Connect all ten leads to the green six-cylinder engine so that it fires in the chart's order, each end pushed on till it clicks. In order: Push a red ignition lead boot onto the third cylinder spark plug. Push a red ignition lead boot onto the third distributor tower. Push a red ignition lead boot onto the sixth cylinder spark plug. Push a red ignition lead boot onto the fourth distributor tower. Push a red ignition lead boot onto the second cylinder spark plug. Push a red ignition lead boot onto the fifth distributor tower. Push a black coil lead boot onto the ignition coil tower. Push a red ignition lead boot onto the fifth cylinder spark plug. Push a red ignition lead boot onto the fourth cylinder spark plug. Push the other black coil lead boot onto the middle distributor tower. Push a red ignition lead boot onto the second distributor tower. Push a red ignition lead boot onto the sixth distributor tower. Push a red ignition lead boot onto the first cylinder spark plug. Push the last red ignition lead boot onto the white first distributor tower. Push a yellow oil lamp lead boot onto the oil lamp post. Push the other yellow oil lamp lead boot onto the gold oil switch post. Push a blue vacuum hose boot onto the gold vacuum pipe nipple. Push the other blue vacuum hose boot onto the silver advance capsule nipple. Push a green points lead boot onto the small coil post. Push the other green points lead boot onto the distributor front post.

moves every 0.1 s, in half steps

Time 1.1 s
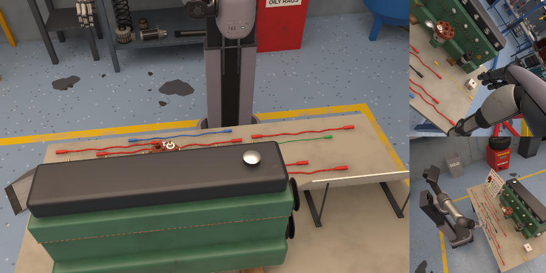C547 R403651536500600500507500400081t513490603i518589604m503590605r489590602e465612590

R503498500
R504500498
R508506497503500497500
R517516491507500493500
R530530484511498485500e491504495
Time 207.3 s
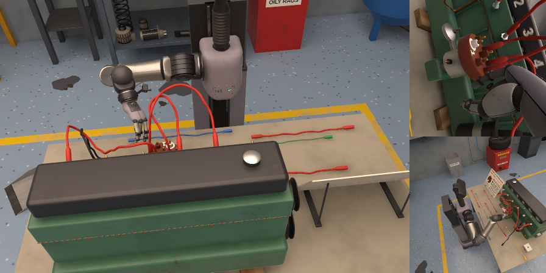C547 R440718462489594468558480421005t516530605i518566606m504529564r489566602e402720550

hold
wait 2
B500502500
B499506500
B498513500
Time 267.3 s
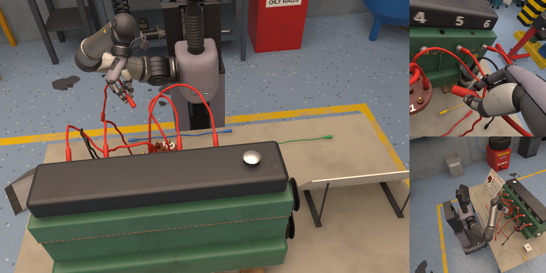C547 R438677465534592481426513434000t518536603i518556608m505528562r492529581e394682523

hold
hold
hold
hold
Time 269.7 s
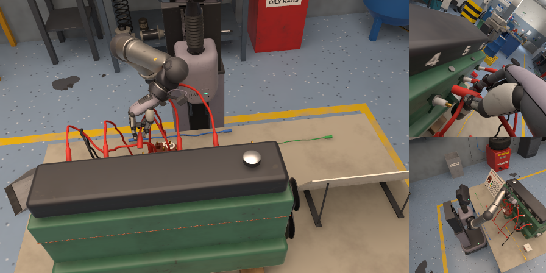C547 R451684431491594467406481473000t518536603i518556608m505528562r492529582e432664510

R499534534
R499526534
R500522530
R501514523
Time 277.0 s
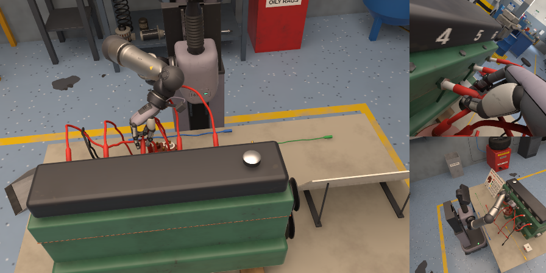C547 R451693432498595469407487466000t520532603i518559608m505529562r492529581e424665511

Rt503490501i498504500r499505505
Rt501488501i499504500r499505505
R501500501t497491501i500504500r500505505
Rr500505505
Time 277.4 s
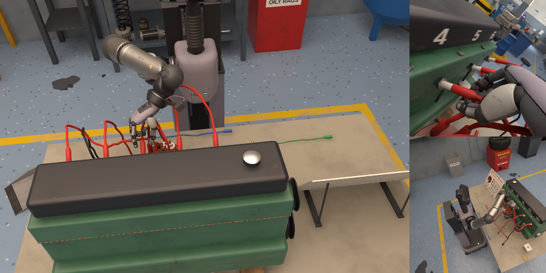C547 R451693432498595468407486466013t521521604i517564608m504529564r491535587e424665511

Rt496495501i501504500r499506505
Ri501504500r500506504
Rr500506504
Ri501502499r500506504
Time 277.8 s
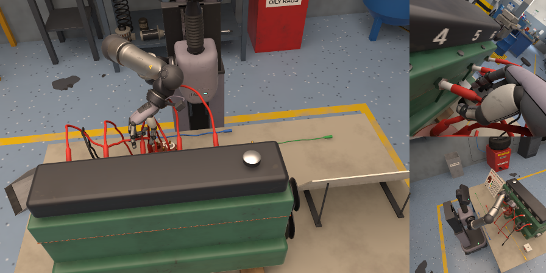C547 R451693432498595468407487466016t519520605i518568608m504529564r491541592e424665511

Ri500502500r499507504
Ri500500499r499507504
Ri500498500r499507503
Ri500499500r500507503
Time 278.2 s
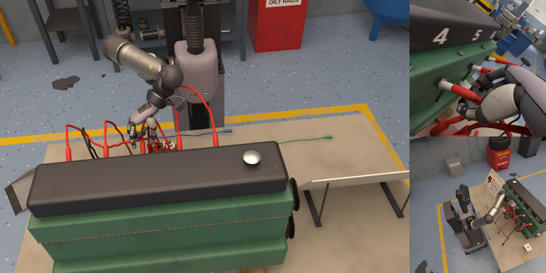C547 R451693432498595469407487466016t519520605i518568607m504529564r490549596e424665511

Ri500498499r500507503
Ri500499499r500507503
Ri500498499r499507502
Ri500497499r499506502
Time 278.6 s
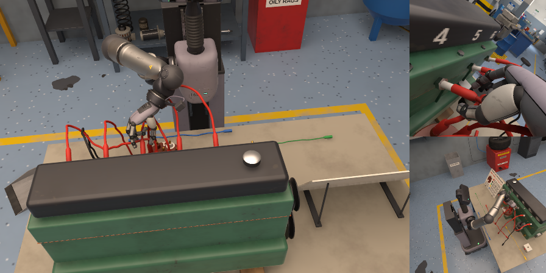C547 R451693432498595469407487466015t519520605i518566606m504529564r490556599e424665511

Ri500496499
Ri500496499
Rr500503502
hold
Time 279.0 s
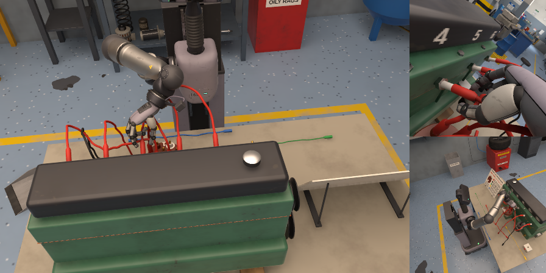C547 R451693432498595469407487466012t519521605i518562605m504529564r489559601e424665511

hold
Rr500502501
hold
hold
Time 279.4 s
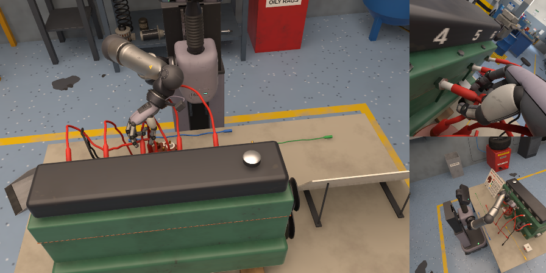C547 R451693432498595469407487466012t519520605i518561605m504529564r489560602e424665511

hold
hold
hold
hold
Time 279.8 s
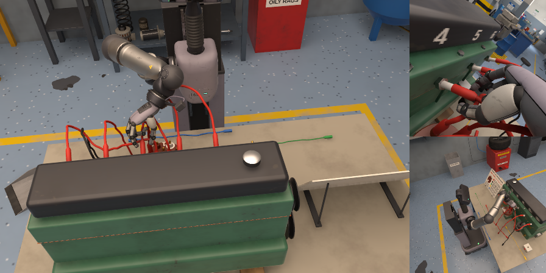C547 R451693432498595469407487466012t519520605i518561605m504529564r489560602e424665511

hold
hold
hold
hold
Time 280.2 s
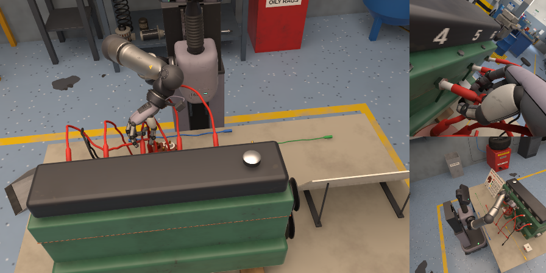C547 R451693432498595469407487466012t519520605i518561605m504529564r489560602e424665511

hold
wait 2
Rr500502500
hold
hold
